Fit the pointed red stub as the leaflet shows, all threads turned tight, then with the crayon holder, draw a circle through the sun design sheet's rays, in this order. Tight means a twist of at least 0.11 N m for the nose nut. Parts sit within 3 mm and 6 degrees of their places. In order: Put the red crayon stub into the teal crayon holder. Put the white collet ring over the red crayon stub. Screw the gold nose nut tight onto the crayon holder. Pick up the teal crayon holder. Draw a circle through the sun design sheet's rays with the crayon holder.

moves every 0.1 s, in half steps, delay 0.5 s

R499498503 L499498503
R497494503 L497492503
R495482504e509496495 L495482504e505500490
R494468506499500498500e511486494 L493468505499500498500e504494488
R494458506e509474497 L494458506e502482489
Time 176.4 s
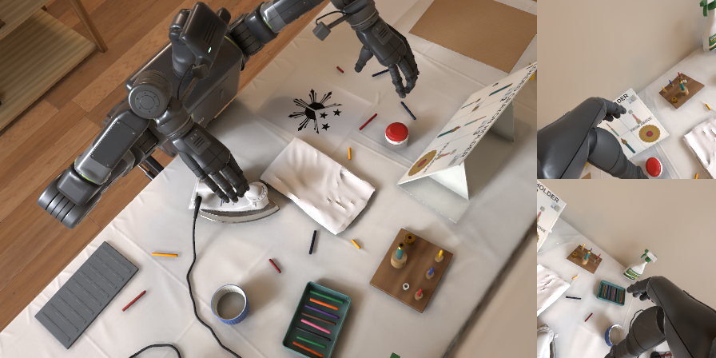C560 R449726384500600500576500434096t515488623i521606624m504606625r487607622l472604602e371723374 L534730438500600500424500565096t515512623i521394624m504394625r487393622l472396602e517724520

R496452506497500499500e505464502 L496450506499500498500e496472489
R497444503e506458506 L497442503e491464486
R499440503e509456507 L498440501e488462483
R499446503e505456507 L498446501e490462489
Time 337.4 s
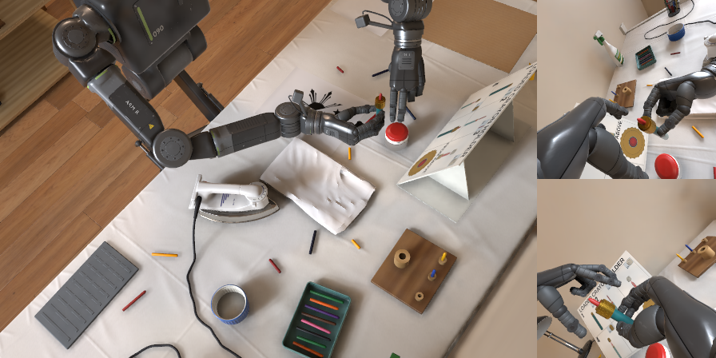C560 R534772446591500542542500409010t514533624i523558625m505559626r490543556l478542551e408763425 L546761447500600500512500599095t515508624i524399626m506398625r490460566l479461559e514715538

hold
hold
hold
hold
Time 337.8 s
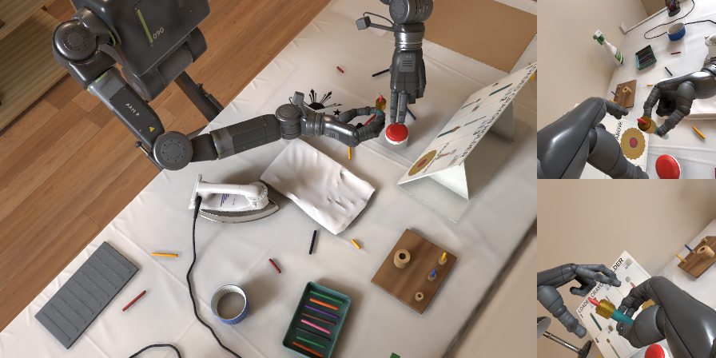C560 R535772445591500542542500409010t514533624i523558625m505559626r490543556l478542551e408763425 L546762447500600500512500599095t515508624i524399626m506398625r490460566l479461559e514715538

R492498507484496502500
R487502511467492503500t504522492
R482504515453488504500
R482506519447484507500
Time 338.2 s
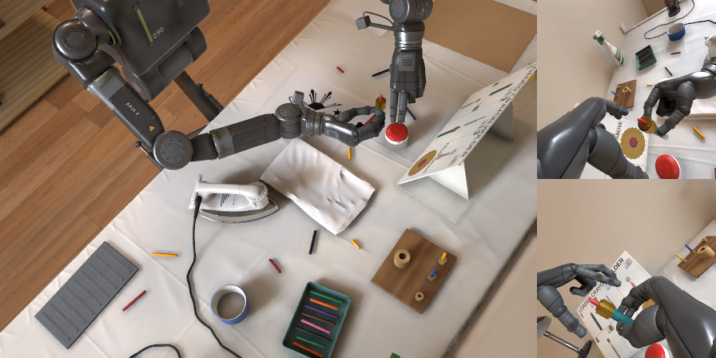C560 R535772445591500542542500409010t514533624i523558625m505559626r490543556l478542551e408763425 L546762447500600500512500599095t515508624i524399626m506398625r490460566l479461559e514715538

R479506525443484506500
R479506525443484506500
R479506525442484504500e499468473
R480506522442482500500e501468474
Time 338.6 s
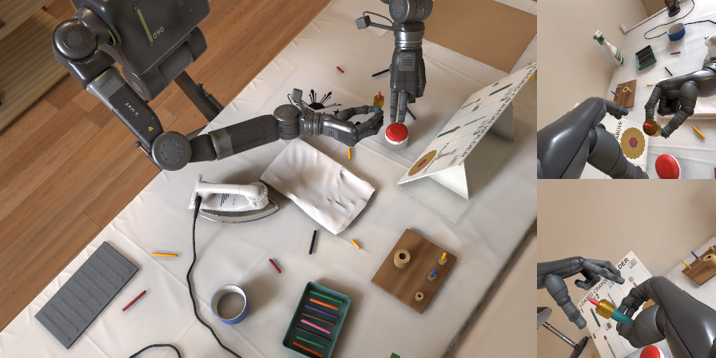C560 R533773447589507545545487412010t514533624i523558625m505559625r490543556l478542551e407762424 L546762447500600500512500599095t515508624i524399626m506398625r490460566l479461559e514715538

R480506522444480497500
R480506522444478497500
R480504522444478497500
R480506522443480495500
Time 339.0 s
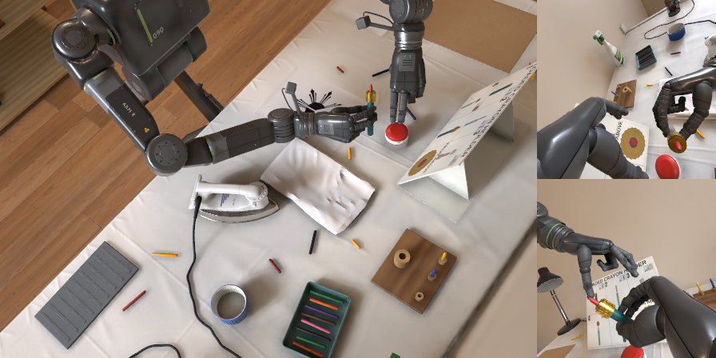C560 R529775452583529547555457429010t515533624i523558625m505559625r490543556l478542551e406758418 L546762447500600500512500599095t515508624i524399626m506398625r490460566l479461559e514715538

R481508524443480495500
R479508525443478495500
R479508525443478495500
R479508525445478495500e511462490
